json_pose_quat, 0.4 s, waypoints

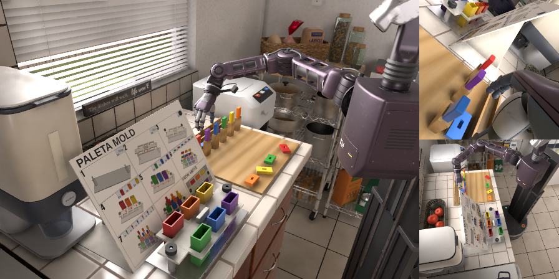R 507 -353 109, 0 1 -100, 51 86 1, 68, tips 12 -2 105, 20 80 105, 6 79 105, -8 34 55, -18 33 50. Base. Camera 473 739 643, 2 -88 -48, -100 -4 3
{"arm": {"position": [0.507, -0.353, 0.109], "rotation": [0.000, -0.265, -0.964, -0.005], "gripper": 0.068, "thumb": [0.012, -0.002, 0.105], "index": [0.020, 0.080, 0.105], "middle": [0.006, 0.079, 0.105], "ring": [-0.008, 0.034, 0.055], "little": [-0.018, 0.033, 0.050]}, "base": [0.000, 0.000, 0.000]}

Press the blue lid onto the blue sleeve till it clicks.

{"arm": {"position": [0.508, -0.353, 0.053], "rotation": [0.001, -0.263, -0.965, -0.002], "middle": [0.006, 0.080, 0.105]}}
